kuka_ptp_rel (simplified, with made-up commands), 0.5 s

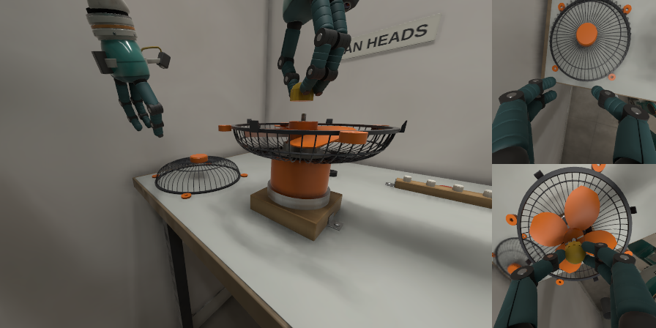R joints 123 38 -67 89 103 -102 -136, 471 11 211, 2 -1 -100, -81 -59 -1, 23, tips 0 -20 145, 12 19 147, -12 21 146. L joints 92 94 -56 122 -93 85 -61, 485 318 147, 31 6 -95, -38 -90 -18, 53, tips 0 35 145, 12 -35 147, -12 -34 146. Torso joints 408. Base. Head 15 16. Camera 189 24 164, 93 25 -27, 26 -97 0

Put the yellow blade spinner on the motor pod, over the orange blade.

R: PTP_REL {A1 -1.47, A2 0.14, A3 1.00, A4 0.63, A5 -1.25, A6 -0.22, A7 -11.29}
R: GRIP(8.4)
L: GRIP(53.6)
